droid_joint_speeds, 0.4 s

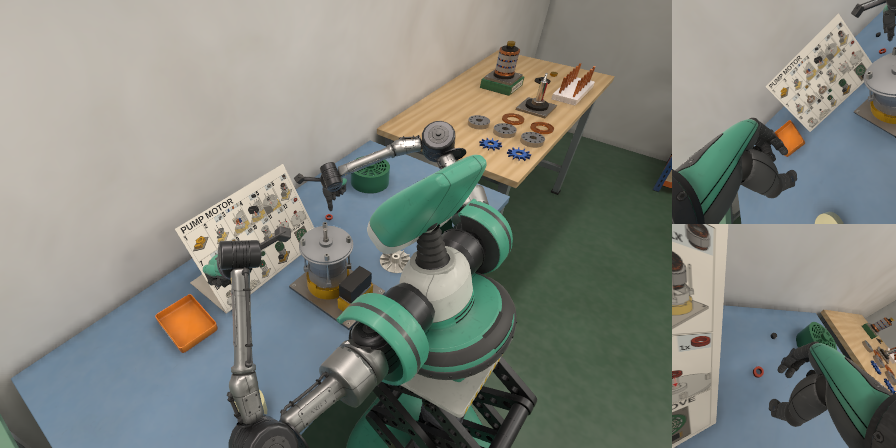R joints 139 34 -127 99 -101 85 -69, 600 -214 126, 1 -3 -100, 62 -79 3, 41, tips 15 19 124, 24 75 125, 6 75 125, -10 40 66, -22 39 59. L joints 87 90 -21 122 103 -100 27, 383 329 332, -1 0 -100, -99 17 1, 14, tips 15 -27 124, 15 -68 126, 6 -44 74, -10 -40 66, -21 -40 59. Torso joints 149. Base. Camera -197 633 1056, 51 -55 -66, -75 -66 -3

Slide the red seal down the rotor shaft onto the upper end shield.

[-0.30, 0.30, 0.09, -0.11, -0.42, -0.53, -0.72, 0.58, 0.000, 0.000, 0.000, 0.000, 0.000, 0.000, 0.000, 0.000, 0.000, 0.000, 0.000, 0.000, 0.000, 0.000, 0.000, -0.01, 0.01, 0.00, 0.00, 0.00, 0.01, 0.00, 0.85, 0.000, 0.000, 0.000, 0.000, 0.000, 0.000, 0.000, 0.000, 0.000, 0.000, 0.000, 0.000, 0.000, 0.000, 0.000, 0.001, 0.000, 0.000, 0.000]
